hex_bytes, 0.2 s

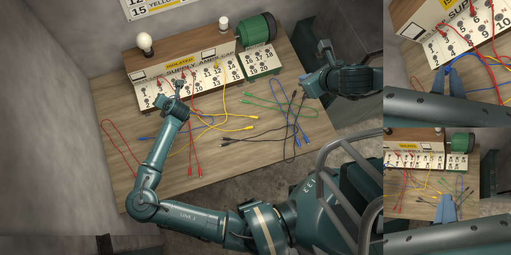R 258 792 416, -24 84 49, 84 -7 54, 0. L -180 1043 465, -34 80 49, 79 52 -31, 11. Base. Camera 2051, -7 94 33, 100 8 0

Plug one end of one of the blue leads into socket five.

800800800800800800FF89727DC856761A03447FFF800800800
